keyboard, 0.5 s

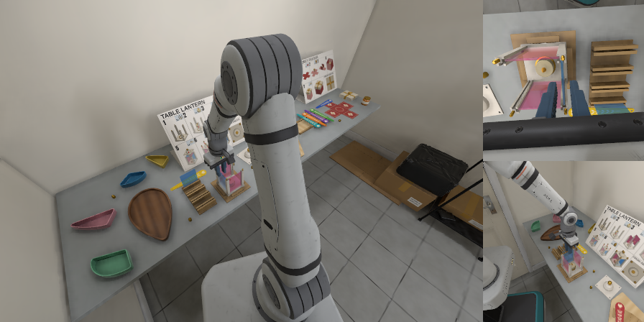R -87 604 501, 0 100 0, -76 0 -65, 18. Base. Head -14 47. Camera 736, 0 73 68, 100 0 0

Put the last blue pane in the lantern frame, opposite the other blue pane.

> a96 r26 w9 q53
